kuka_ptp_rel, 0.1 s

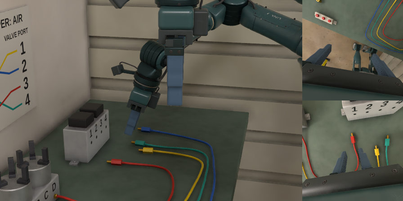R joints 114 33 -123 91 -86 61 -119, 567 -182 114, 32 -3 -95, -9 -100 0, 32. L joints -29 138 50 82 130 -103 29, 439 297 381, 0 0 -100, 0 -100 0, 110. Torso joints 349. Base. Camera 423 1000 596, 7 -94 -32, -100 -7 -1

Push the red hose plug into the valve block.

R: PTP_REL {A1 -0.67, A2 -0.10, A3 -0.14, A4 -0.51, A5 -0.35, A6 -0.48, A7 -0.14}
